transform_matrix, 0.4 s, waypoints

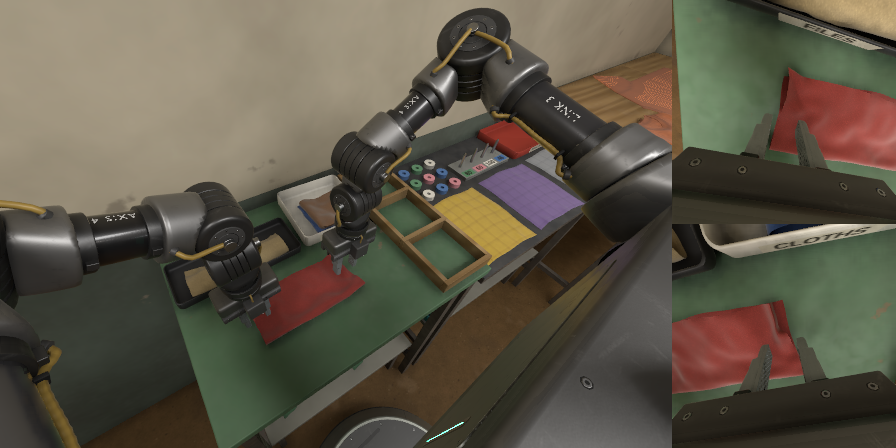R 456 -107 33, 0 4 -100, -3 -100 -4, 34. L 463 116 34, 0 -4 -100, -2 -100 4, 32. Base. Camera 161 175 615, 52 -43 -74, -60 -80 5
right matrix: 0.999 -0.034 0.001 0.456 -0.034 -0.999 0.040 -0.107 -0.001 -0.040 -0.999 0.033; gripper: 0.034
left matrix: 1.000 -0.018 -0.001 0.463 -0.018 -0.999 -0.043 0.116 -0.001 0.043 -0.999 0.034; gripper: 0.032
base: 0.000 0.000 0.000

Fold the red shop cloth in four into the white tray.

right matrix: 0.999 -0.034 0.000 0.454 -0.034 -0.999 0.041 -0.106 -0.001 -0.041 -0.999 0.017
left matrix: 1.000 -0.027 -0.006 0.464 -0.027 -0.999 -0.043 0.113 -0.005 0.043 -0.999 0.017; gripper: 0.035
